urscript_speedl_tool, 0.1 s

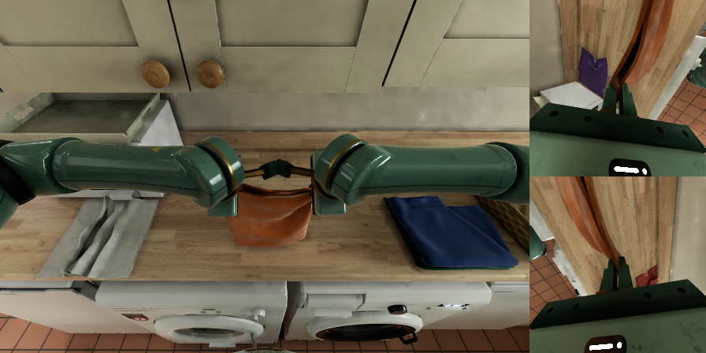R 111 372 319, 0 84 55, 0 -55 84, 5. L -72 373 316, 0 83 55, 0 55 -83, 7. Base. Head 0 46. Camera 1586, 0 72 70, 100 0 0

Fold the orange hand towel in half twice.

speedl(in_tool([0.000, 0.040, -0.047, 0.09, 0.00, -0.01]), a=5) # right
rq_move(254) # right
speedl(in_tool([0.001, -0.039, -0.043, -0.12, -0.02, -0.03]), a=5) # left
rq_move(238) # left
set_base([0.000, 0.000, 0.00])
set_head([0.00, 0.00])
